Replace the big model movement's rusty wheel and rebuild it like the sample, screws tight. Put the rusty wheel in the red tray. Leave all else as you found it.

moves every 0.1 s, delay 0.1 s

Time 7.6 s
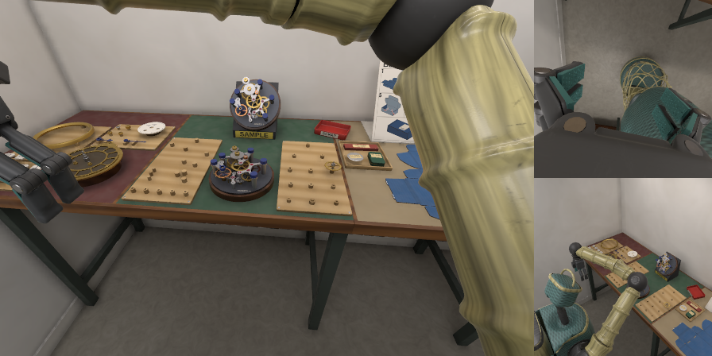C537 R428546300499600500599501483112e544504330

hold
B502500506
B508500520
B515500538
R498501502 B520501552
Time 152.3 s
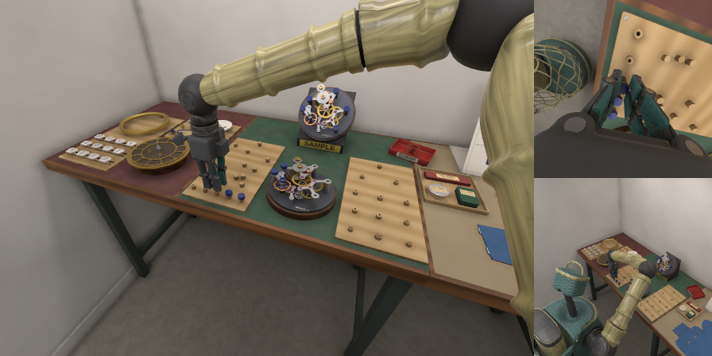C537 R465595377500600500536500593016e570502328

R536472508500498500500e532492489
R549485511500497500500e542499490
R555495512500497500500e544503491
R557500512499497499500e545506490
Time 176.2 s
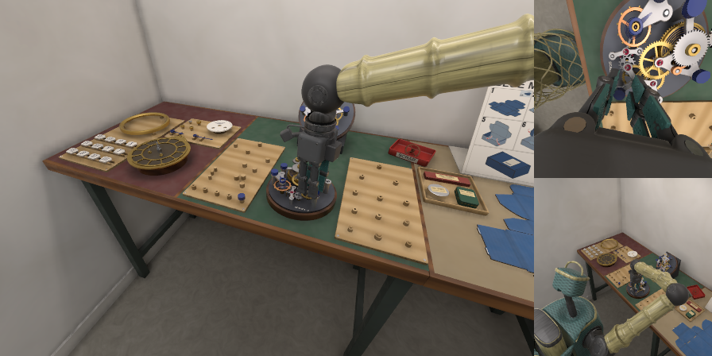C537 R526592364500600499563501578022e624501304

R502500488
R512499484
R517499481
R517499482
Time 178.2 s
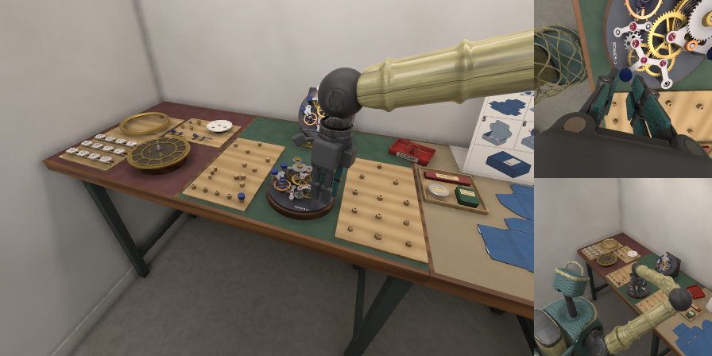C537 R533592359500600500563500578024e630501298

R483501519
R483501518e483500516
R486501508
R492501498
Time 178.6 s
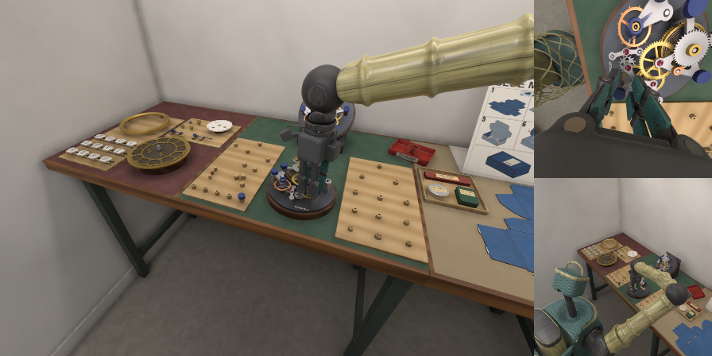C537 R526592364500600499563501578022e624501303

R502499489
R512499484
R517499480
R517499482e519503485
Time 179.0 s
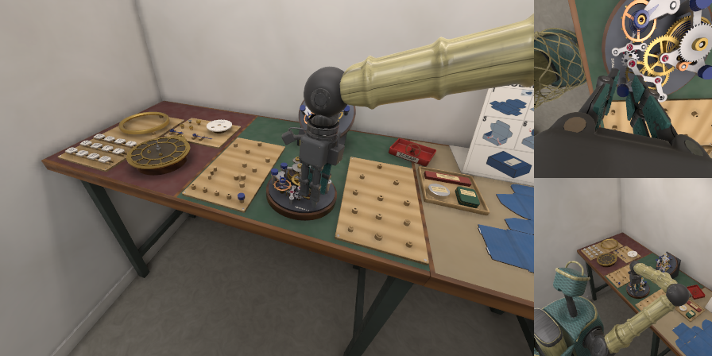C537 R530592360500600501563499578024e628499298

R514500492e515506492
R509500501
R497500511
R487500516
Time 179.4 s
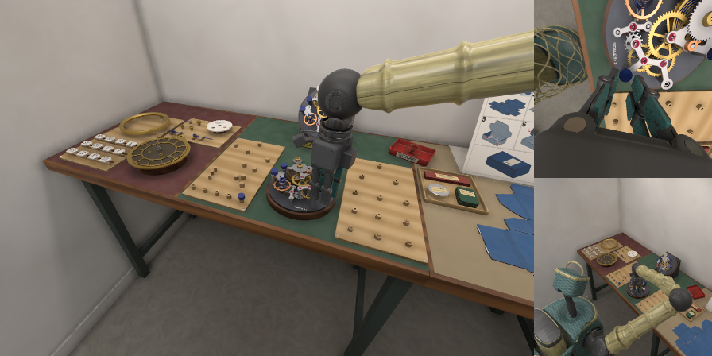C537 R534592359500600500563500578024e632501297

R482500520
R482501519
R484501510e488500510
R490500499
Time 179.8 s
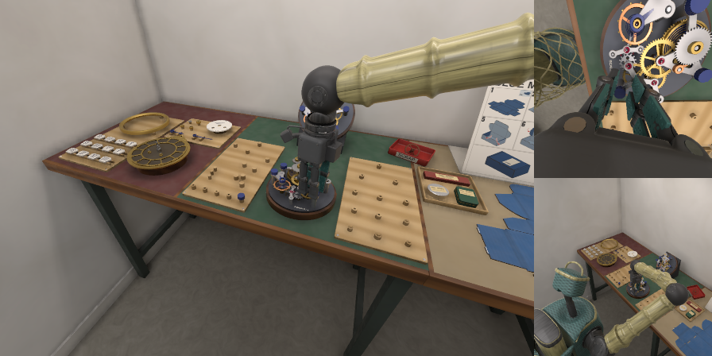C537 R526592364500600499563501578022e624500304

R503500490
R513499487
R512500490
R506500496499500500477
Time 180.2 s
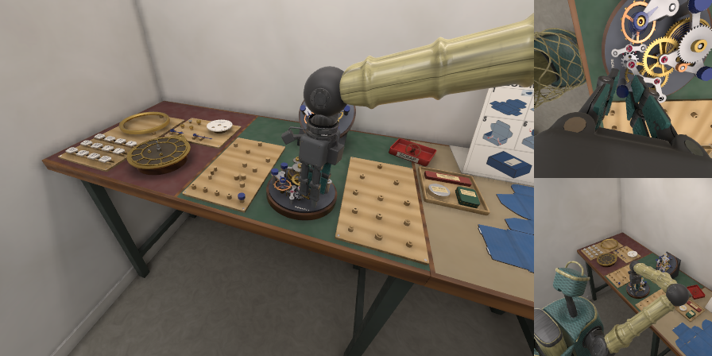C537 R529592361500600501563500578023e626500301

R502500500
hold
hold
R500500500500504500500
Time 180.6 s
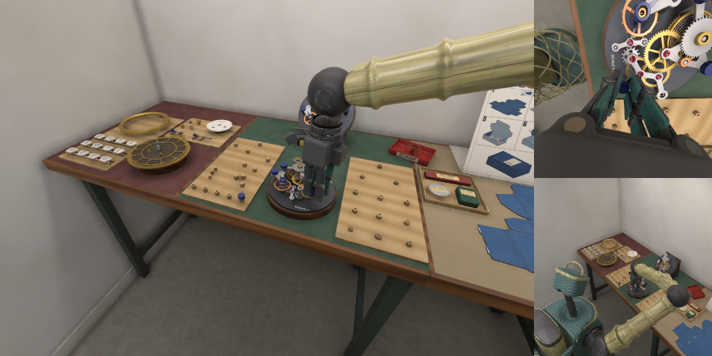C537 R530592361500600500563500578016e627500300

R500499500500523500500e494491496
R500499500500540500500
R500499500500530499500e490486494
R500499500500512499500
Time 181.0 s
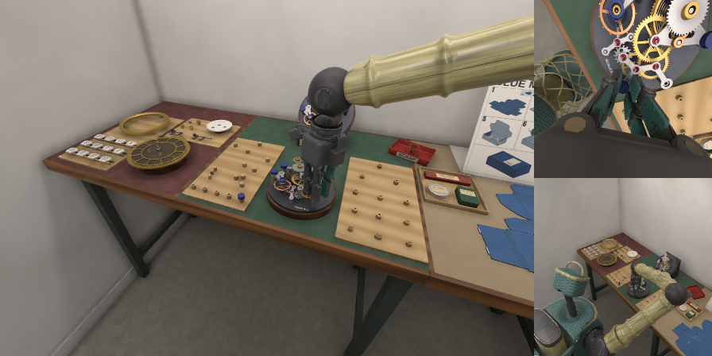C537 R530593361500600500587500549016e624495298

hold
hold
R500499500501502500510
R500499500501502500506
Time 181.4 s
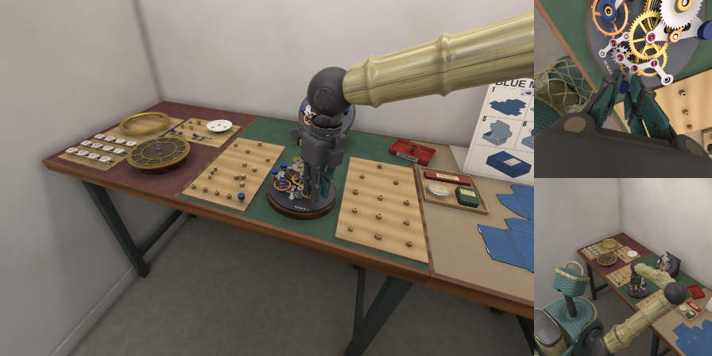C537 R530592361500600500588500547016e624495298

R500499500500501500500
hold
R499497500
R499491500
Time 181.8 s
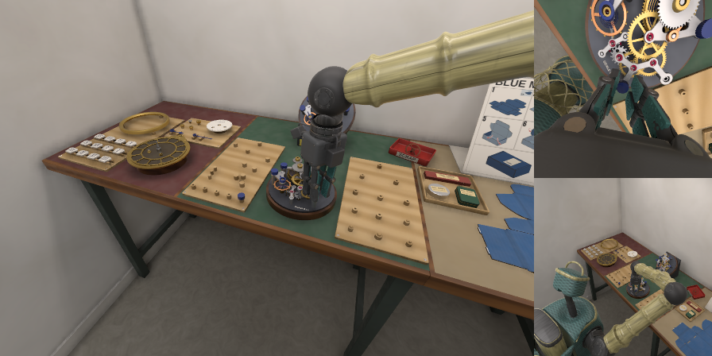C537 R530592361500600500589500546022e624495297

R491488501500497500500
R478490504500491500500
R463494508500484500500e476502523
R451498510500479500500e468506532
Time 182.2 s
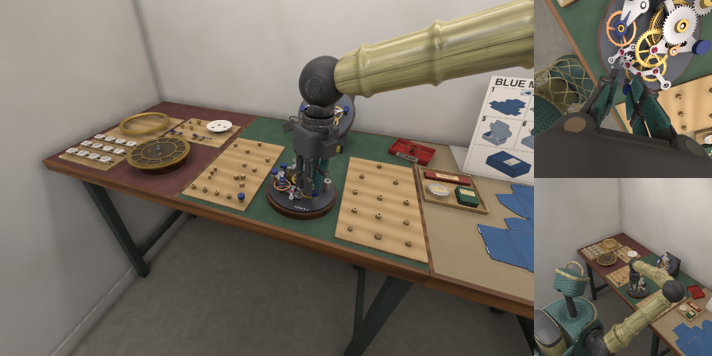C537 R521588363500600500582500557022e618494302

R446501511500476500500e463507534
R444501510500476500500e460509533
R444502510500476500503e460511531
R445504510500476501500e459513530
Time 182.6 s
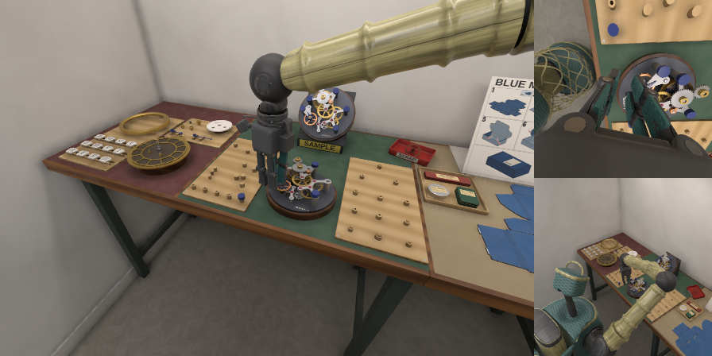C537 R500588367501600499560500580022e605496313

R454512509500480501500e465514527
R469522505501487501500e476515521
R484526502501493501500
R495522501500497501500
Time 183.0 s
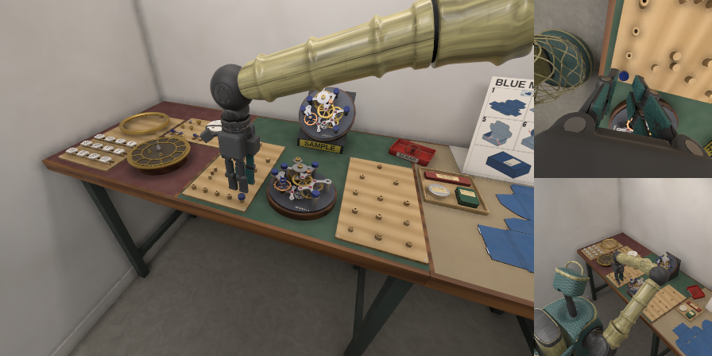C537 R482596370500600500537500593025e588504326

R499513500
R500505500
hold
hold
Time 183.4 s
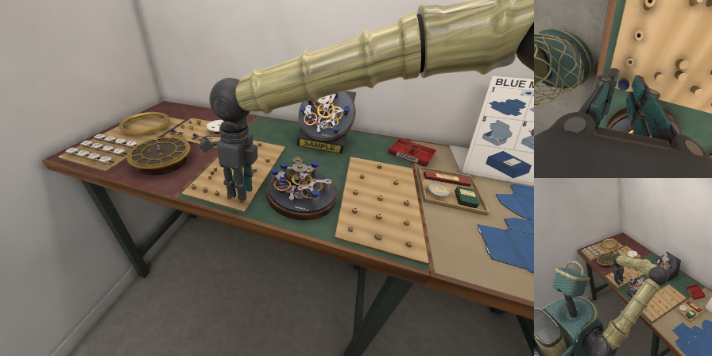C537 R482599370500600500536501593025e588505327

hold
hold
R501500500
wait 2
R500499499
hold
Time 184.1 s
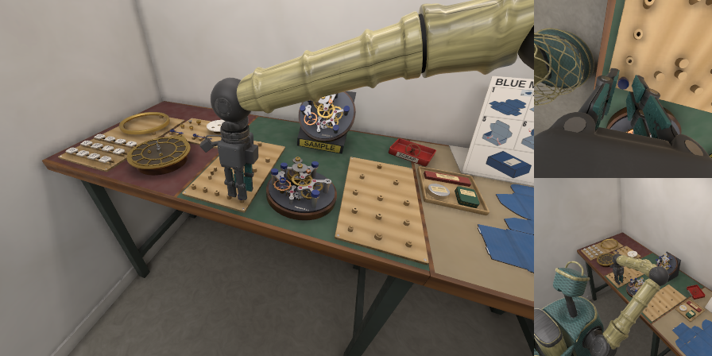C537 R482599370500600500536501593025e588505326

R500500500
R500504500
R500508500
R500510500
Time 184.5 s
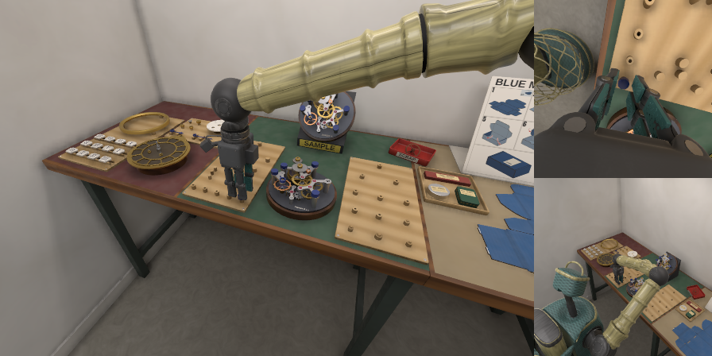C537 R482600370500600500536501593025e588505327

R499509500e499505504
R499506500e500504503
R500502500501500500487e500501501
hold
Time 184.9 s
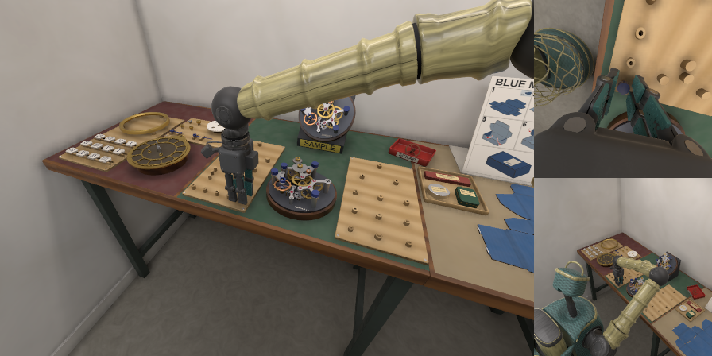C537 R482604370500600500536500593025e588507328

hold
hold
R500498500
R500493500500500500494
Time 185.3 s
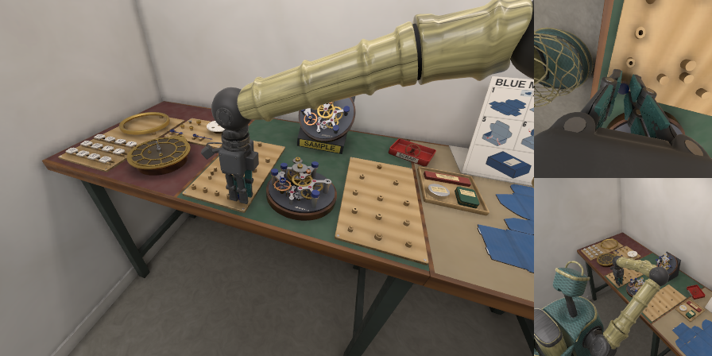C537 R482604370500600500536500593017e588507328

R500485500
R500473500
R503464500e506489490
R518465501499498499500e519493488
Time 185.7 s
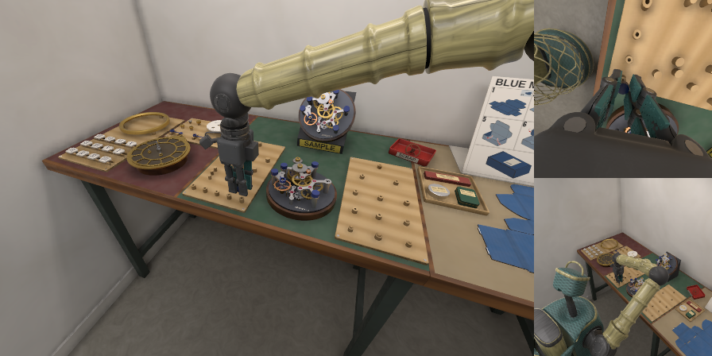C537 R483593370500600501536500593016e590503324

R536472503499496500500e532496484
R549484505500495500500e543502483
R556495505500494500500e547508483
R558500505499494499500e547510482
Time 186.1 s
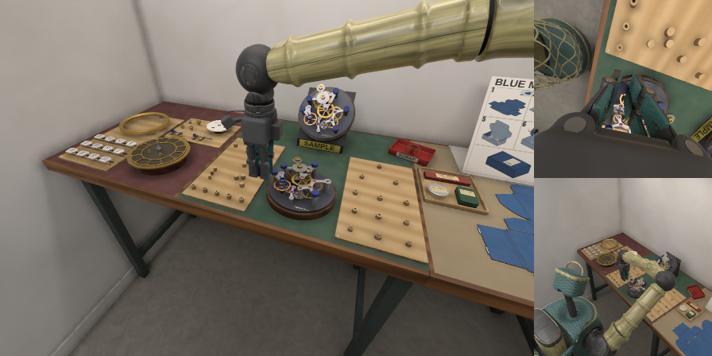C537 R503585372500600500529500596016e607503317

R557500505499494499500e545511481
R556500504500494499500e543512480
R556500504500494500500e542512478
R550500504500495500500e535511480
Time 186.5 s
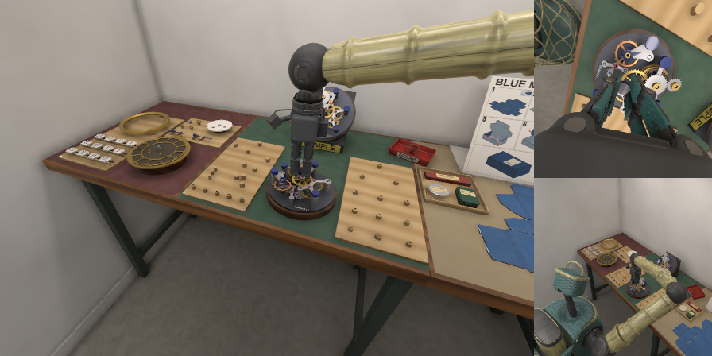C537 R528585374499600500520500598016e627508308

R540501503500496499500e527510484
R525505502500497499500
R513508502
R505506501
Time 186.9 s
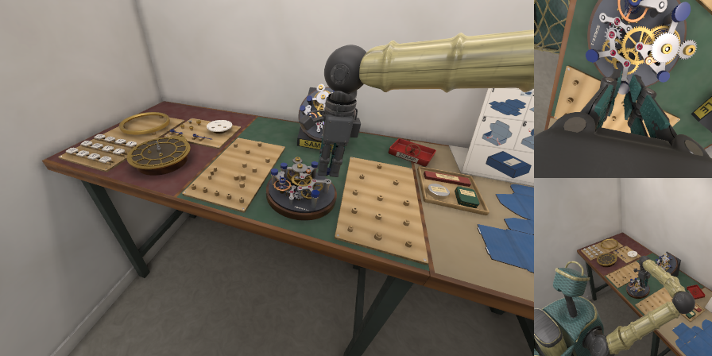C537 R540586375500600500516500599016e635512303

hold
hold
R499500500
hold
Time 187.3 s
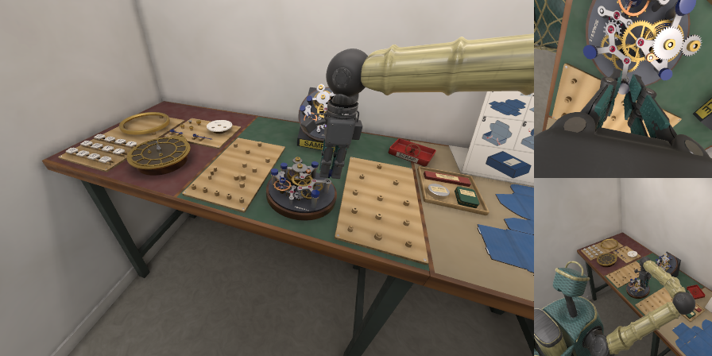C537 R541587375500600500516500599016e636512303

R499500500
R498500500
hold
hold
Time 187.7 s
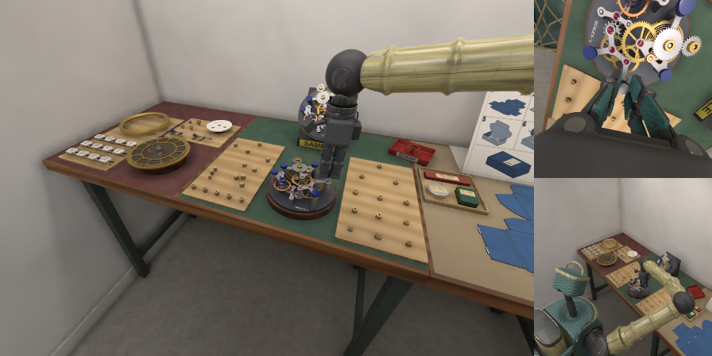C537 R540588375500600500516500599016e635512303

hold
R500500500
R500502500
R500504500
R500505500
R500506500
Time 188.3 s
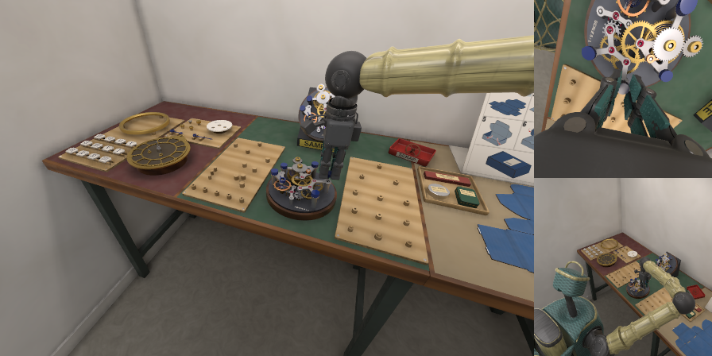C537 R541589375500600500516500599016e635513304

R500506500
R500505500
R500505499
hold
